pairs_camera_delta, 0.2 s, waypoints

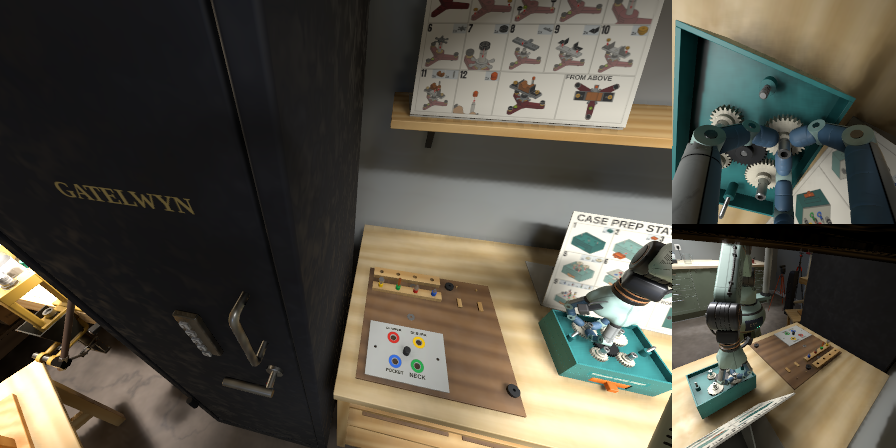R 650 273 657, 0 77 64, 36 -60 72, 14, tips 0 -15 132, 13 7 132, -13 7 132. Base. Camera 1567, 0 -76 -65

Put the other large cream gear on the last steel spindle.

position x=+0 y=+2 z=+2 rotation rx=+0.1 ry=+0.0 rz=+0.0 grip=-14 thumb thumb_x=+0 thumb_y=+8 thumb_z=-6 index index_x=-13 index_y=-8 index_z=-10 middle middle_x=+13 middle_y=-7 middle_z=-10 | base forward=+0 left=+0 turn_left=+0.0
